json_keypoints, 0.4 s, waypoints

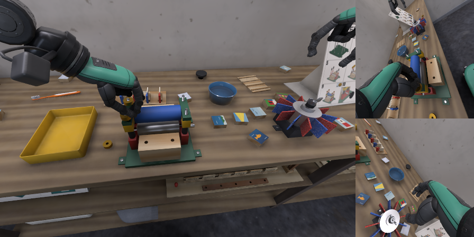R 498 -456 243, 0 0 -100, 91 42 0, 57, tips 15 11 125, 24 82 126, 6 83 126, -10 40 66, -21 40 59. L 431 72 150, 1 1 -100, -37 93 1, 0, tips 26 -54 116, 23 -60 124, 5 -58 123, -10 -43 56, -22 -42 51. Base. Head -7 36. Camera 162 -13 394, 69 -10 -71, -12 -99 2
{"right": {"points": [498.0, -456.4, 362.7, 463.4, -472.1, 242.5, 533.2, -439.7, 242.9], "thumb": [15.2, 10.8, 124.6], "index": [23.7, 82.4, 125.6], "middle": [6.3, 83.2, 125.5], "ring": [-10.0, 40.3, 66.0], "little": [-21.2, 39.6, 59.2]}, "left": {"points": [430.6, 70.7, 270.4, 427.7, 81.7, 150.5, 435.1, 63.1, 150.3], "thumb": [26.5, -53.7, 116.1], "index": [23.2, -59.7, 124.5], "middle": [5.4, -58.0, 123.3], "ring": [-10.0, -43.1, 55.8], "little": [-21.8, -42.1, 50.7]}, "base": [0.0, 0.0, 0.000], "head": [-0.121, 0.621]}

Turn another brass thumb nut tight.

{"right": {"points": [497.9, -454.5, 363.4, 463.2, -470.4, 243.2, 533.1, -437.9, 243.5], "thumb": [15.2, 10.3, 124.6], "middle": [6.3, 83.4, 125.5], "ring": [-10.0, 40.3, 65.5], "little": [-20.9, 39.6, 59.2]}, "left": {"points": [430.7, 75.8, 267.8, 427.6, 89.8, 147.9, 434.7, 63.6, 147.7], "thumb": [15.9, -37.6, 122.8], "index": [23.5, -57.9, 124.1], "middle": [5.9, -59.1, 123.9], "ring": [-10.0, -42.6, 57.3], "little": [-21.3, -41.0, 52.2]}, "base": [-0.2, -0.1, 0.000], "head": [-0.123, 0.621]}
